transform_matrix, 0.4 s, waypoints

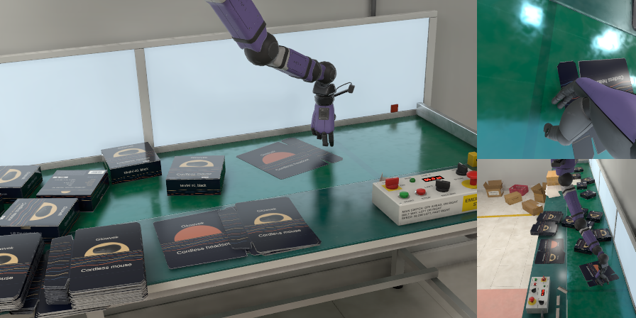R 399 381 37, 18 58 -80, -23 -76 -60, 40, tips 15 20 122, 24 75 123, 6 75 123, -9 31 79, -18 32 70. Base. Camera 25 -1637 822, 3 92 -39, 100 -5 -5
matrix: 0.958 -0.228 0.176 0.399 -0.288 -0.764 0.577 0.381 0.003 -0.603 -0.798 0.037; gripper: 0.040; thumb: 0.015 0.020 0.122; index: 0.024 0.075 0.123; middle: 0.006 0.075 0.123; ring: -0.009 0.031 0.079; little: -0.018 0.032 0.070
base: 0.000 0.000 0.000

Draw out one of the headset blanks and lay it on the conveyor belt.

matrix: 0.960 -0.222 0.171 0.399 -0.280 -0.766 0.579 0.381 0.003 -0.604 -0.797 0.030; thumb: 0.014 0.020 0.122; index: 0.024 0.076 0.123; ring: -0.009 0.032 0.078; little: -0.018 0.032 0.071
